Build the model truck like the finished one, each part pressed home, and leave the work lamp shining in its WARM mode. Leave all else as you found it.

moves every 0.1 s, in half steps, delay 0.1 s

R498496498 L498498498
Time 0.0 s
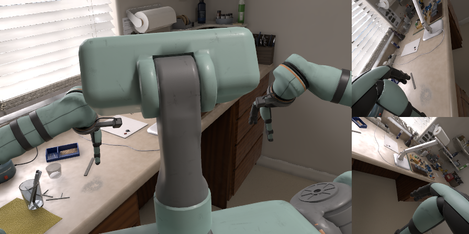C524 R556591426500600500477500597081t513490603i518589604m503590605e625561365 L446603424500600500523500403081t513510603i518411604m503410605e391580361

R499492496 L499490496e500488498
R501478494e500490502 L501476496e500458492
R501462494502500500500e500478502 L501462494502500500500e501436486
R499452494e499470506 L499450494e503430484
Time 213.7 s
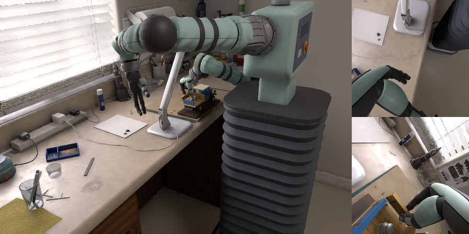C524 R512626582507598518418495557000t514530605i514546606m505538553e592611589 L474591476539557428527418450081t513510603i518411604m503410605e492527432

R507504498500498500500
R504504499e500498511
R503506500
R503506503
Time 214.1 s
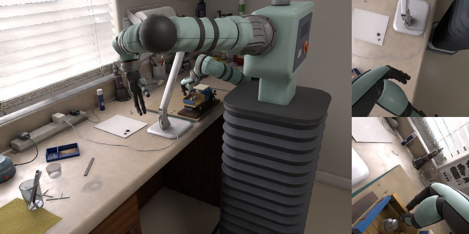C524 R512627582507598518418495556000t514530605i514546606m505538553e592611590 L474591476539557428527418450081t513510603i518411604m503410605e492527432

R503504500
R503502500i501490497
hold
hold
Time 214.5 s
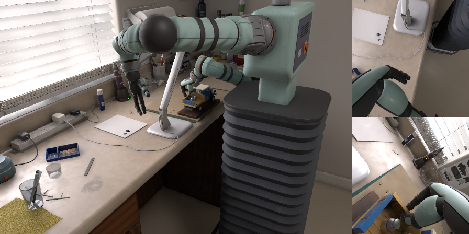C524 R512628582507598518418495556000t514530605i514546606m505538553e593610591 L474591476539557428527418450081t513510603i518411604m503410605e492527432

hold
R501498501
hold
hold
hold
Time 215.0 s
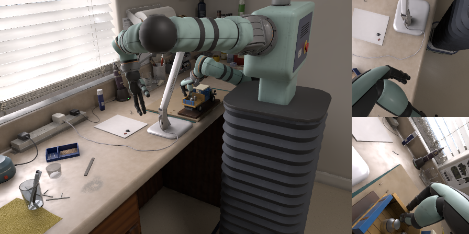C524 R512628582507598518418496556000t514530605i514545606m505538553e592610591 L474591476539557428527418450081t513510603i518411604m503410605e492527432

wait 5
Rt501505499i501495499
Rt500499500i500501500
hold
Rt500499500i499502500
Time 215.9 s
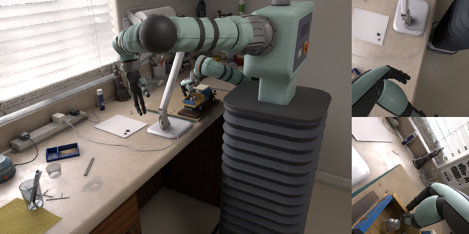C524 R512628582507598518418496556002t513528605i514547606m505538553e592610591 L474591476539557428527418450081t513510603i518411604m503410605e492527432

Rt500498500i499502500
R503496500t500497500i499503500
Rt500495499i499506499m500500503
Rt500498499m500499506
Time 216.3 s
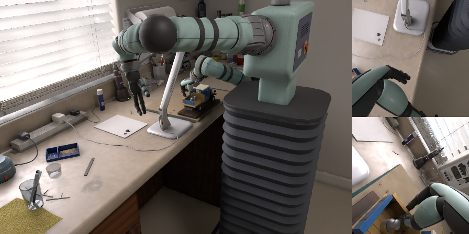C524 R512628582507598518418496556005t513526605i513549606m506538553e592610591 L474591476539557428527418450081t513510603i518411604m503410605e492527432

Rt500501500i500503500m500499503
Ri500501500m500498504
R504490501m500499503
R504480501m500499503
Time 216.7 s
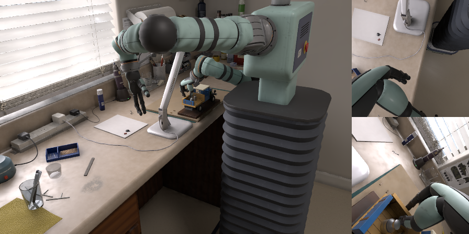C524 R512628582507598518418496556007t513526605i513552606m506536559e592610591 L474591476539557428527418450081t513510603i518411604m503410605e492527432

R500472506499492501500
R493468513499482501500m500500502
R486476523497472503500
R479490533496460507500m500501501
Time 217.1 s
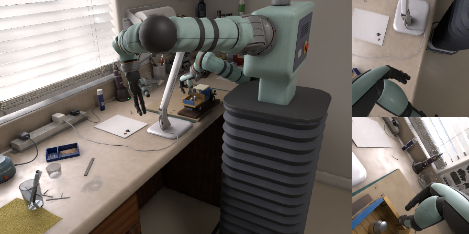C524 R510622584504598517411495545006t513526605i513552605m506536562e591609596 L474591476539557428527418450081t513510603i518411604m503410605e492527432

R481500543493450510500t500495500i500505500
R487508548489444512500t500489500i500511500e535448622
R495514548486444512500t500484500i500516500e545444612
R501516548486444512500t500482500i500518500
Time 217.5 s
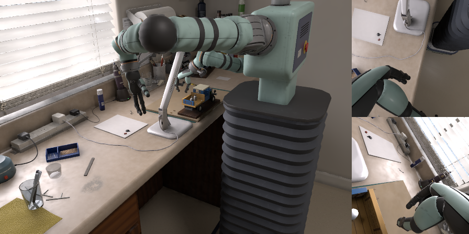C524 R506624594491599509401490507020t513517605i513562606m506536562e598599620 L474591477539557428527418450081t513510603i518411604m503410605e492527432

R508518547483442509500t500481500i500518500
R518520545480442506500t500481499i500518499
R525520543482442502500t500485498i500514498
R531520540483444495500i500508499e504440545
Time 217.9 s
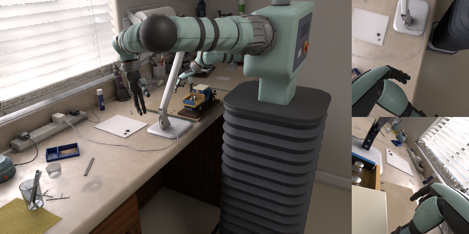C524 R508628601486599494406485470051t513496605i513583605m506536562e605589633 L475591476539557428527418450081t513510603i518411604m503410605e492527432

R533518535487446488500e489462523
R536516523491446483500
R537514511497448480500
R533514501504454479500
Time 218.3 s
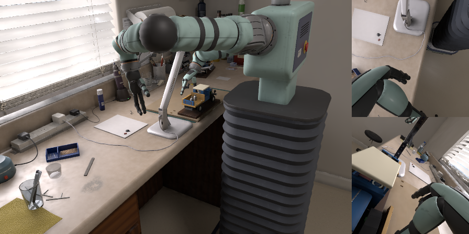C524 R517633608503598483427491432059t513491603i513588604m506536562e602578640 L474591477539557428527418450081t513510603i518411604m503410605e492527432

R523516500507466481500
R513518498505480489500
R506514497503490494500
hold
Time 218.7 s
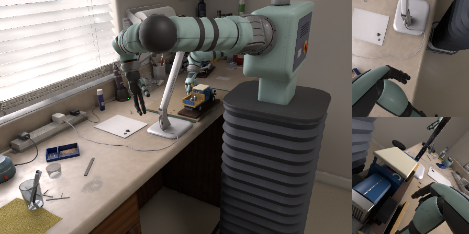C524 R520637608515598488440500420059t513491603i513588604m506536562e596578639 L474591476539557428527418450081t513510603i518411604m503410605e492527432

hold
hold
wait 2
R501498499
hold
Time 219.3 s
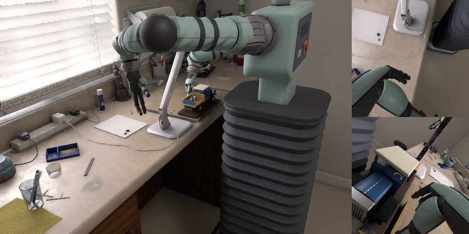C524 R520637608515598488440500420059t513491603i513588604m506536562e595578638 L474591476539557428527418450081t513510603i518411604m503410605e492527432

hold
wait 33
R504512499501500499500
R504526499
R503520500
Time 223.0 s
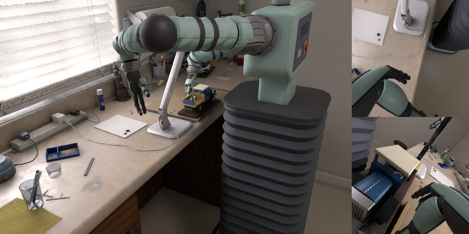C524 R520639607516598489440500420059t513491603i513588604m506536562e595578638 L474591476539557428527418450081t513510603i518411604m503410605e492527432

R503510500t500507501i500494501
Rt500509501i500492501
Ri500493501
Rt500502501i500498501
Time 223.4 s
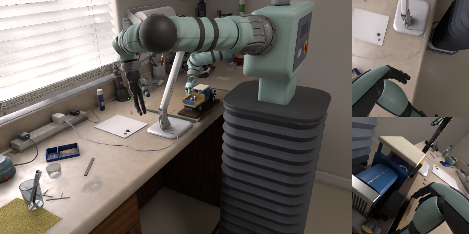C524 R520642607516598489440501420051t513496604i513582605m506536562e595580637 L474591476539557428527418450081t513510603i518411604m503410605e492527432

Rt500506501i500494501m500500499
Rt500510502i500489502m500500497
R501496499500502500500t500511501
R500486500500504500500m500500497
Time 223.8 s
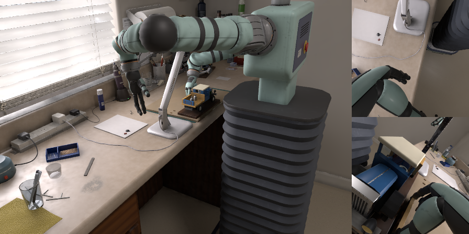C524 R520642607516598489440501420049t513498605i513581606m506536560e595580637 L474591476539557428527418450081t513510603i518411604m503410605e492527432

R494476506500508500500m500500497
R478472520501522501500
R461472535501536501500
R447478549500542503500m500500497
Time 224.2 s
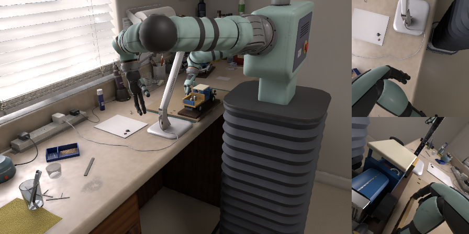C524 R517638609515598488433501426048t513498605i513581606m506537557e595578638 L474591476539557428527418450081t513510603i518411604m503410605e492527432

R437488556501540504500
R436498549500532503500
R441508541500522500500
R459514525500512500500m500501499
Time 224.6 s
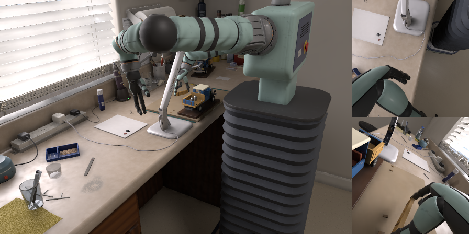C524 R502636621510598483414500450048t513498605i513581606m506537554e586577635 L474591477539557428527418450081t513510603i518411604m503410605e492527432

R479516513501506501500
R493508504501504501500
hold
hold
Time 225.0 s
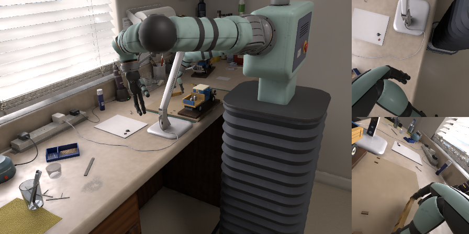C524 R497639624509598483411500454049t513498605i513581606m506537553e583577633 L474591476539557428527418450081t513510603i518411604m503410605e492527432

hold
R501504501
R500510500
R500510500
